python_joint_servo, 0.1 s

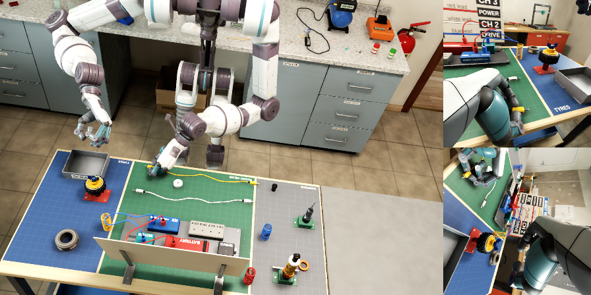R joints -1 61 1 134 33 -43 -36, 571 -356 207, 73 -35 -58, 43 90 0, 12, tips 24 35 133, 26 81 135, 9 55 93. L joints 14 13 -40 117 6 -62 57, 490 -147 5, -1 -58 -82, -100 1 0, 0, tips 24 -41 133, 27 -70 136, 9 -54 82. Torso joints 549. Base. Camera 1475 116 1293, -67 0 -74, -10 99 10
right.servo_j([-0.022, 1.064, 0.023, 2.343, 0.584, -0.756, -0.635])
right.gripper.move(0.012)
right.move_thumb(0.024, 0.035, 0.133)
right.move_index(0.026, 0.081, 0.135)
right.move_middle(0.009, 0.055, 0.093)
left.servo_j([0.243, 0.223, -0.701, 2.048, 0.113, -1.074, 0.988])
left.gripper.move(0.000)
left.move_thumb(0.024, -0.041, 0.133)
left.move_index(0.027, -0.070, 0.136)
left.move_middle(0.009, -0.054, 0.082)
torso.move(0.549)
base.move(0.000, 0.000, 0.000)

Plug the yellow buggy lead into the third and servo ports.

right.servo_j([-0.022, 1.064, 0.022, 2.343, 0.584, -0.757, -0.635])
right.move_thumb(0.025, 0.035, 0.133)
left.servo_j([0.274, 0.233, -0.703, 2.097, 0.146, -1.134, 0.962])
left.move_thumb(0.025, -0.043, 0.133)
left.move_index(0.028, -0.067, 0.134)
left.move_middle(0.009, -0.055, 0.083)
